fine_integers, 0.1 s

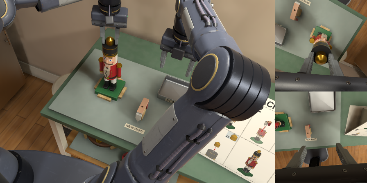R 463 -264 316, 0 0 -100, -18 -98 0, 72. L 559 -28 288, 0 0 -100, -18 98 0, 34. Base. Camera -113 -226 898, 61 7 -79, 21 -97 8
46347,-26448,31600,-31294,2761,34,7200,55877,-2760,28813,2847,-31276,-40,3419,0,0,0

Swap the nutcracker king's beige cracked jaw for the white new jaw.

46356,-26445,31595,-31298,2761,35,7200,55929,-2783,28751,-5209,-30966,-52,3419,4,12,2
